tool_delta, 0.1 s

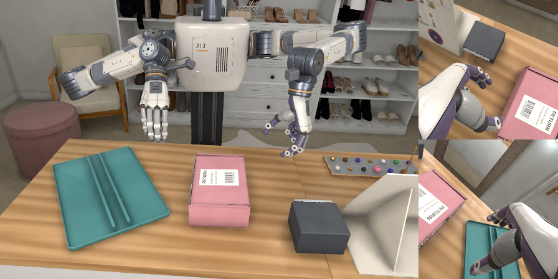R -124 427 769, 1 100 -9, 10 -9 -99, 89, tips 15 -6 125, 21 97 127, 4 100 125, -13 100 122, -27 98 106. L 194 427 711, -58 80 11, -63 -53 57, 62, tips 15 -8 124, 24 -85 126, 6 -85 125, -10 -40 66, -21 -40 59. Base. Camera 629, 1 51 86, 100 -2 0

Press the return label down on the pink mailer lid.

done
